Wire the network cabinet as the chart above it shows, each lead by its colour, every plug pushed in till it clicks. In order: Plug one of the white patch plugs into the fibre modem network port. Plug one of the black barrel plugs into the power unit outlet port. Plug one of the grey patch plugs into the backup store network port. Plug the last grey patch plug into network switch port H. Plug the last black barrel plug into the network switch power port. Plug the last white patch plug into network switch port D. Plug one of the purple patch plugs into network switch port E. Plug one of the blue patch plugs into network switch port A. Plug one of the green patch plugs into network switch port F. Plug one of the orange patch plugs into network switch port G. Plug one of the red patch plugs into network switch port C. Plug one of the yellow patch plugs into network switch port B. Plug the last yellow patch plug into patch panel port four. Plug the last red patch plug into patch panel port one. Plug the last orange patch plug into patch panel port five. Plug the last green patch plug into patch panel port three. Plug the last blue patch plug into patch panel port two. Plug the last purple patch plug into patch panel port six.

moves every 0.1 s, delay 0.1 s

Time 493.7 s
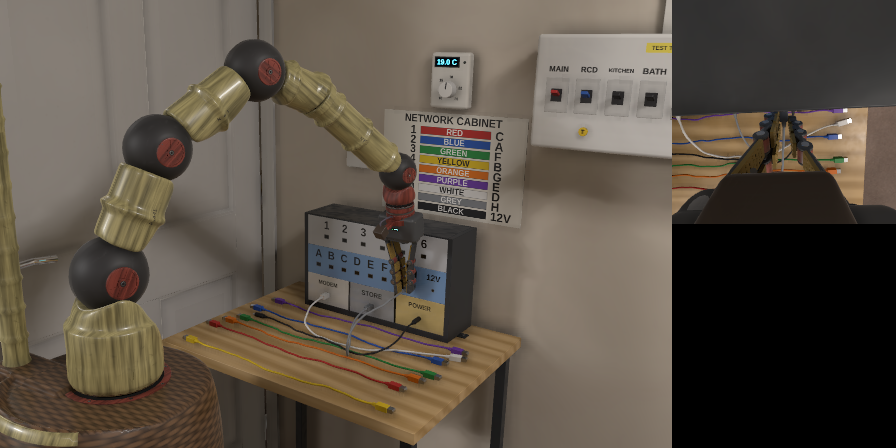C515 R540637624511598515581500441012e461513560

R506497510
R505497509
hold
R502498504
R500498502
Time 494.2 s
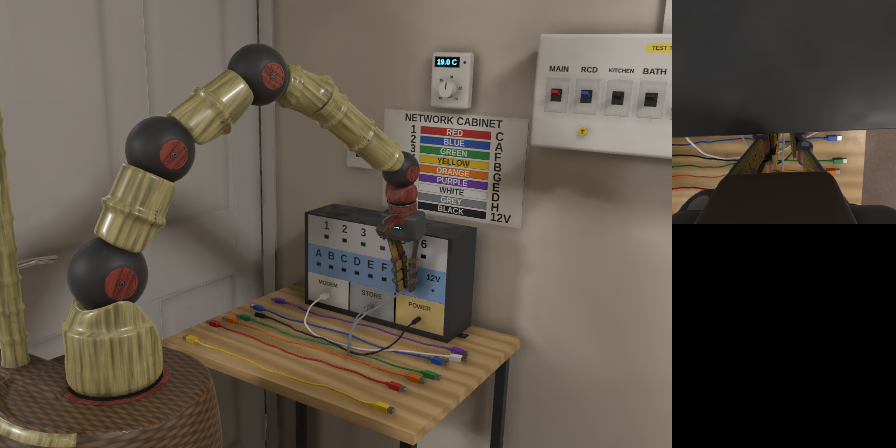C515 R541637626510599513581500441012e463515562

R499498500
R498498499
R498498498
hold
R498498499
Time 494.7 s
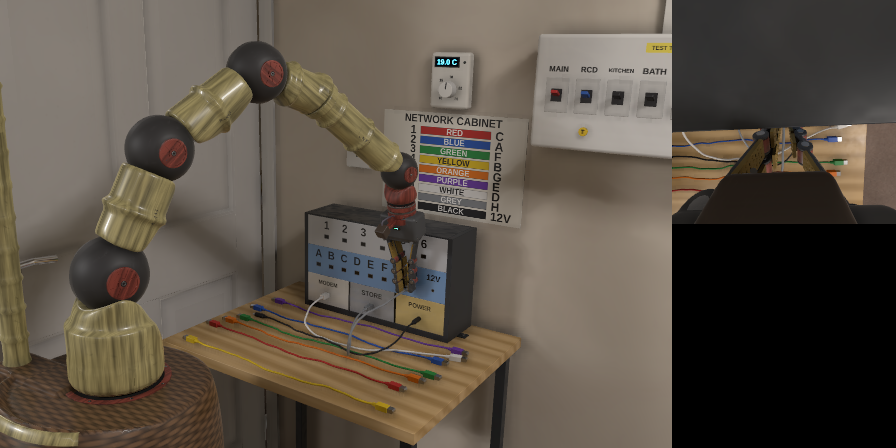C515 R541637625511598515581500442012e462514561

hold
hold
hold
R498498499500500500510
hold
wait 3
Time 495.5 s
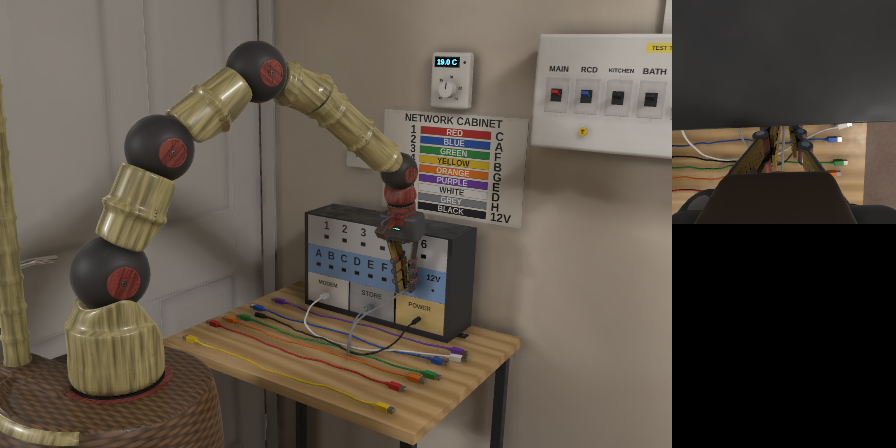C515 R541637625511598515581500442014e461513560

hold
R498497500
R497493499
R495487497500498500500
R491481497500495500500
